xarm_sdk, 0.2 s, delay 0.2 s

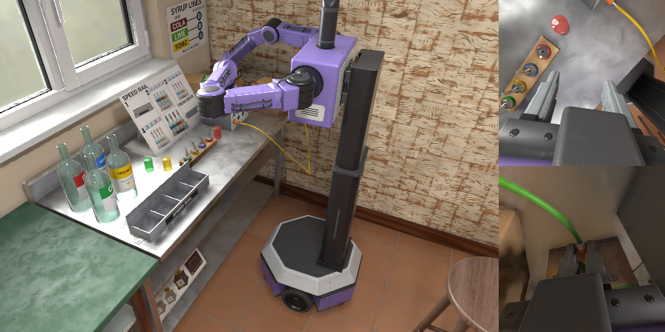R 671 -330 836, 26 13 -96, -33 94 4, 14. L 434 59 973, 11 -24 -97, -91 -42 0, 59. Base. Camera -245 1372 1737, 33 -74 -59, -92 -40 -1
right.set_servo_cartesian([670.5, -330.0, 836.2, 177.4, 16.6, -161.3])
right.set_gripper_position(128)
left.set_servo_cartesian([433.8, 58.9, 973.4, -179.8, -15.2, -65.2])
left.set_gripper_position(535)
base.move(0.0, 0.0, 0.0)

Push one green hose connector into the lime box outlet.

right.set_servo_cartesian([690.4, -323.0, 836.0, 177.6, 17.2, -161.6])
right.set_gripper_position(4)
left.set_servo_cartesian([435.0, 58.9, 972.7, -179.9, -15.2, -65.2])
